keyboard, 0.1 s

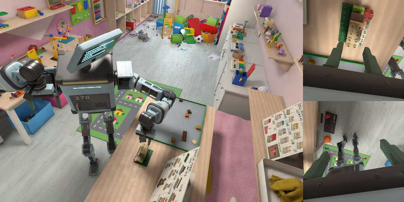R -468 655 673, 0 100 0, -98 0 -19, 110. L 32 943 705, 0 100 2, -94 0 34, 43. Base. Camera 1081, 5 65 76, 100 -8 0

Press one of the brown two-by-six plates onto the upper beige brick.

L> d9 r2 w22
